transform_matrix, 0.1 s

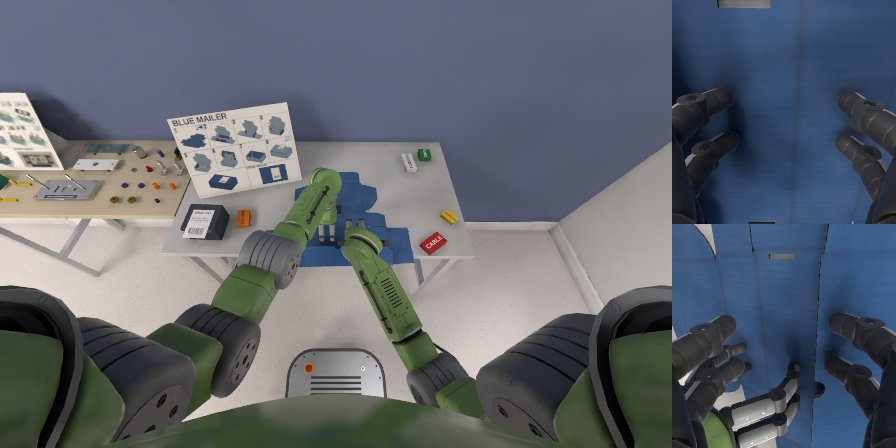R 497 -59 75, 56 1 -83, -83 0 -56, 65, tips 18 -41 147, 18 40 146, -18 40 146, -18 -41 147. L 571 30 17, 0 0 -100, 100 1 0, 75, tips 18 46 147, 18 -44 147, -18 -44 147, -18 50 146. Base. Head 0 58. Camera 95 0 806, 53 0 -85, 0 -100 0
right matrix: 0.007 -0.827 0.563 0.497 -1.000 -0.003 0.009 -0.059 -0.006 -0.563 -0.827 0.075; gripper: 0.065; thumb: 0.018 -0.041 0.147; index: 0.018 0.040 0.146; middle: -0.018 0.040 0.146; ring: -0.018 -0.041 0.147
left matrix: -0.007 1.000 -0.004 0.571 1.000 0.007 -0.003 0.030 -0.003 -0.004 -1.000 0.017; gripper: 0.075; thumb: 0.018 0.046 0.147; index: 0.018 -0.044 0.147; middle: -0.018 -0.044 0.147; ring: -0.018 0.050 0.146
base: 0.000 0.000 0.000
head: 0.000 1.012

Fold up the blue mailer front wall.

right matrix: 0.003 -0.821 0.571 0.488 -1.000 0.000 0.006 -0.079 -0.005 -0.571 -0.821 0.085; gripper: 0.061; thumb: 0.018 -0.042 0.146; index: 0.018 0.036 0.147; middle: -0.018 0.036 0.147
left matrix: -0.006 1.000 -0.001 0.567 1.000 0.006 -0.001 0.033 -0.001 -0.001 -1.000 0.001; gripper: 0.077; index: 0.018 -0.047 0.148; middle: -0.018 -0.048 0.148; ring: -0.018 0.047 0.147
head: -0.002 1.011
